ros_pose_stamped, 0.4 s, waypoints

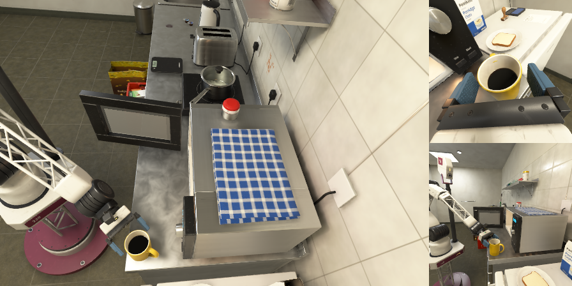R 677 150 88, 95 1 -31, 1 -100 0, 94. Camera 956 77 936, -32 53 -79, 77 63 11
pose: {position: {x: 0.6767, y: 0.1501, z: 0.0878}, orientation: {x: -0.809, y: -0.003, z: -0.588, w: 0.005}}
gripper: {position: 0.0940}

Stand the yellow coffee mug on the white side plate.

pose: {position: {x: 0.6978, y: 0.1500, z: 0.0877}, orientation: {x: -0.809, y: -0.003, z: -0.588, w: 0.005}}
